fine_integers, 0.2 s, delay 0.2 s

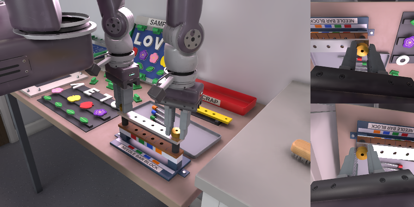R 252 -309 898, -1 0 -100, -29 96 1, 24. L 252 -126 898, 1 0 -100, 18 98 0, 26. Base. Camera -152 -597 1239, 66 58 -48, 66 -75 1
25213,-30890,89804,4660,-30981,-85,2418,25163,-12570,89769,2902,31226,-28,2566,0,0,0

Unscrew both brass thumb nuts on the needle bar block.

25314,-30819,89819,18432,-25430,-64,0,25192,-12492,89807,-11915,29072,-67,17,-4,21,2
